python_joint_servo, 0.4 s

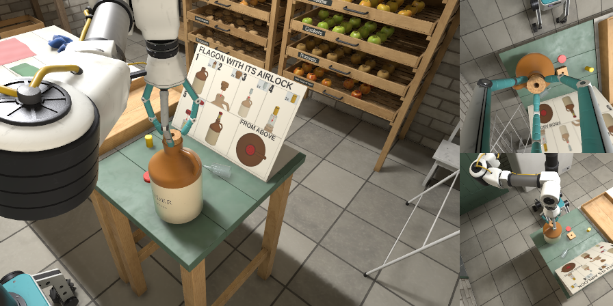R joints 62 59 -69 114 75 -91 8, 530 -291 249, 3 3 -100, 71 70 4, 43, tips 0 -28 198, 24 14 199, -24 14 199. Torso joints 497. Base. Camera 183 -788 716, 56 51 -66, 69 -72 3
arm.servo_j([1.086, 1.028, -1.201, 1.993, 1.317, -1.581, 0.134])
arm.gripper.move(0.043)
arm.move_thumb(0.000, -0.028, 0.198)
arm.move_index(0.024, 0.014, 0.199)
arm.move_middle(-0.024, 0.014, 0.199)
torso.move(0.497)
base.move(0.000, 0.000, 0.000)

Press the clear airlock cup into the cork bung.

arm.servo_j([1.092, 1.031, -1.195, 1.999, 1.327, -1.591, 0.144])
arm.gripper.move(0.063)
arm.move_thumb(0.000, -0.040, 0.200)
arm.move_index(0.034, 0.019, 0.200)
arm.move_middle(-0.034, 0.020, 0.200)
